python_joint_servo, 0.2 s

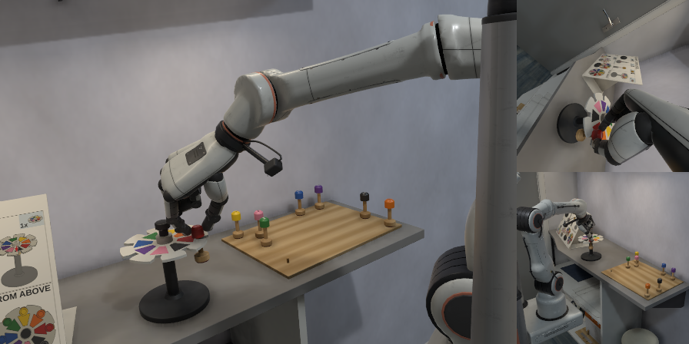R joints -29 -21 122 1 42 -70, 474 248 167, 44 -16 -88, 31 95 -1, 7, tips 21 47 176, 22 86 178, 10 64 89, -14 61 80, -31 60 72. Torso joints 375. Base. Camera -257 548 469, 82 -51 -26, -55 -83 -10
arm.servo_j([-0.512, -0.371, 2.131, 0.026, 0.726, -1.221])
arm.gripper.move(0.007)
arm.move_thumb(0.021, 0.047, 0.176)
arm.move_index(0.022, 0.086, 0.178)
arm.move_middle(0.010, 0.064, 0.089)
arm.move_ring(-0.014, 0.061, 0.080)
arm.move_little(-0.031, 0.060, 0.072)
torso.move(0.375)
base.move(0.000, 0.000, 0.000)

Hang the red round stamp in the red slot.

arm.servo_j([-0.590, -0.383, 2.144, -0.186, 0.689, -0.900])
arm.gripper.move(0.000)
arm.move_thumb(0.024, 0.061, 0.172)
arm.move_index(0.024, 0.075, 0.174)
arm.move_ring(-0.014, 0.060, 0.080)
